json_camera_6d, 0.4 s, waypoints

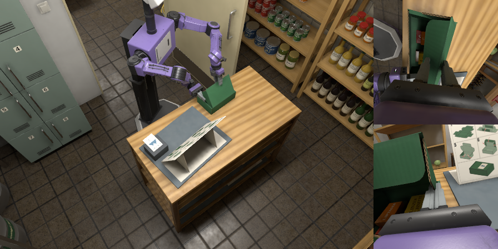R 128 -181 2031, 64 68 -35, -77 55 -33, 5. L 220 -295 1994, 18 67 72, 61 49 -62, 31. Base. Camera 2583, -2 -53 -85
{"right": {"position": [0.128, -0.181, 2.031], "rotation": [0.030, -0.477, -0.878, -0.767, 0.552, -0.326], "gripper": 0.005}, "left": {"position": [0.220, -0.295, 1.994], "rotation": [0.768, -0.552, 0.325, 0.614, 0.492, -0.617], "gripper": 0.031}, "base": [0.000, 0.000, 0.000]}

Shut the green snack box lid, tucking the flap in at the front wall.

{"right": {"position": [0.129, -0.182, 2.030], "rotation": [0.030, -0.476, -0.879, -0.769, 0.550, -0.325], "gripper": 0.000}, "left": {"position": [0.224, -0.287, 2.003], "rotation": [0.766, -0.554, 0.326, 0.619, 0.500, -0.605], "gripper": 0.030}, "base": [0.000, 0.000, 0.001]}
